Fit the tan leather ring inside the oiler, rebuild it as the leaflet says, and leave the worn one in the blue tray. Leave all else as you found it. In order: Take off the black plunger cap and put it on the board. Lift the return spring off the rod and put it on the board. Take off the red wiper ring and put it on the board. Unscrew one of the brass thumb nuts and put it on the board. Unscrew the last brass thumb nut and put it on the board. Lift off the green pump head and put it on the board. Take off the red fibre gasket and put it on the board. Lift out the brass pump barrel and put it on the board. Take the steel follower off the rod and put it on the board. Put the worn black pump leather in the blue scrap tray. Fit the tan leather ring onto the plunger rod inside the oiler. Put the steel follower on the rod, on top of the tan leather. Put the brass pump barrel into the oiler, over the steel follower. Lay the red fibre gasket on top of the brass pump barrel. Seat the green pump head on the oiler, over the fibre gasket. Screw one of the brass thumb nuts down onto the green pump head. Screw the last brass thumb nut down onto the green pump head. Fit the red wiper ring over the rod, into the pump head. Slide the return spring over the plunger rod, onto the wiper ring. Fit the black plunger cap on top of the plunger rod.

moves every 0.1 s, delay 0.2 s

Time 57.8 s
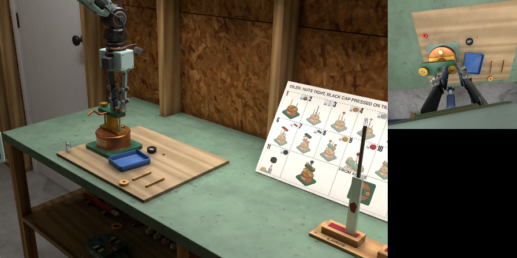C521 R442617616500600500583500444025e388498567

R500500500500496500500
R500500500500478500500
R500500500500458500500e513498490
R500500500501449500500
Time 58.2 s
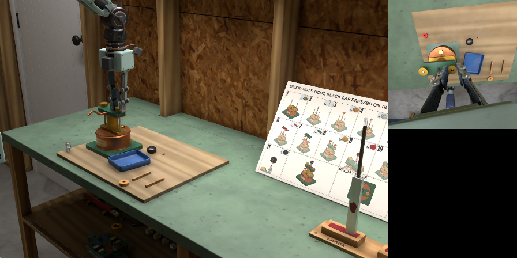C521 R442617616500600500584500446025e389498567

R500500500501446501500
R500500500501446501500
R500500500501445501500
R500500500501445501500
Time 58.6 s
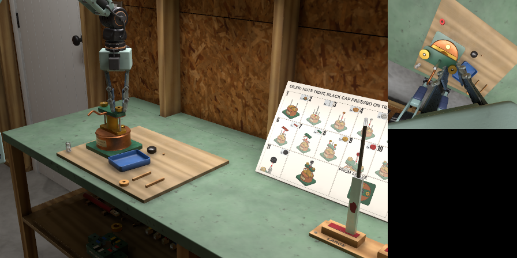C521 R442618616500600500599500512025e394497563

R500500500501447500500
R501499500501447500500
R501499501501447501500
R501499501501445501500
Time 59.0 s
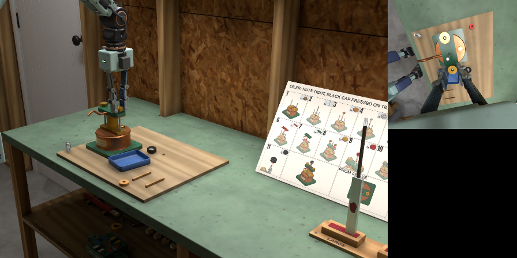C521 R442618616500600500558500581025e399496559

R501499501501446500500
R501499501501446500500e515502489
R500499501501445500500
R500499501501445500500
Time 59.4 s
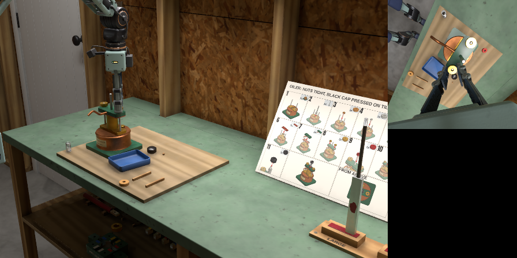C521 R442618615500600500483500599025e404497555

R500499501501447500500
R500499501501446500500
R500498501501447501500
R500498501501447501500e516507487
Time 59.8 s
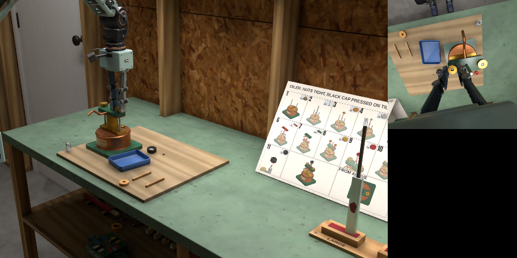C521 R442618615500600499416501555024e410498551

R500498501502446501500
R500498501502447501500
R500498501501447501500
R500498501501446500500
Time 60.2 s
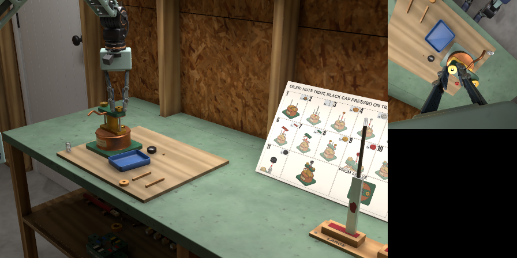C521 R442618615500600499403500477024e416501546

R501498501501445500500
R501498501501446500500
R501498501501446500500
R501498501501446501500e516512489
